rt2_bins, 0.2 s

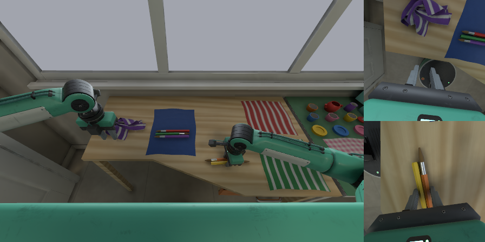R 397 -209 754, 0 -1 -100, 100 6 0, 32. L 430 282 912, 0 0 -100, 0 -100 0, 30. Base. Head 0 52. Camera 129 0 1396, 61 0 -79, 0 -100 0

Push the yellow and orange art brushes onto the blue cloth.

0 128 128 128 128 128 128 186 128 128 128 128 128 128 185 128 128 128 128 128
